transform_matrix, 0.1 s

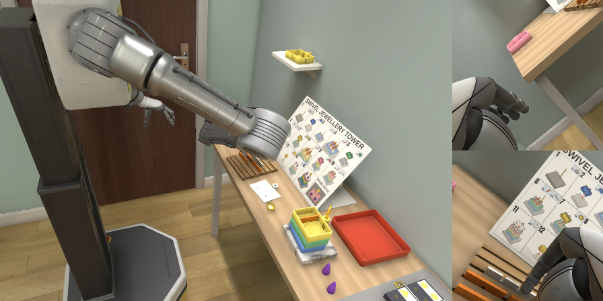R 537 -52 874, 14 -1 -99, 99 1 14, 3, tips 16 37 134, 17 65 135, 7 47 80, -11 43 71. L 246 311 833, 13 5 -99, -99 5 -13, 104, tips 9 10 133, 25 -112 135, 7 -113 135, -11 -113 131. Base. Camera 101 -895 1550, 31 75 -58, 94 -33 6
right matrix: -0.009 0.990 0.142 0.537 1.000 0.010 -0.008 -0.052 -0.010 0.142 -0.990 0.874; gripper: 0.003; thumb: 0.016 0.037 0.134; index: 0.017 0.065 0.135; middle: 0.007 0.047 0.080; ring: -0.011 0.043 0.071
left matrix: -0.043 -0.991 0.130 0.246 -0.998 0.050 0.050 0.311 -0.056 -0.128 -0.990 0.833; gripper: 0.104; thumb: 0.009 0.010 0.133; index: 0.025 -0.112 0.135; middle: 0.007 -0.113 0.135; ring: -0.011 -0.113 0.131
base: 0.000 0.000 0.000

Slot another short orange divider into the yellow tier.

right matrix: -0.096 0.985 0.140 0.537 0.995 0.095 0.016 -0.032 0.002 0.141 -0.990 0.870; thumb: 0.017 0.037 0.134
left matrix: -0.043 -0.991 0.130 0.246 -0.998 0.050 0.049 0.311 -0.055 -0.128 -0.990 0.833
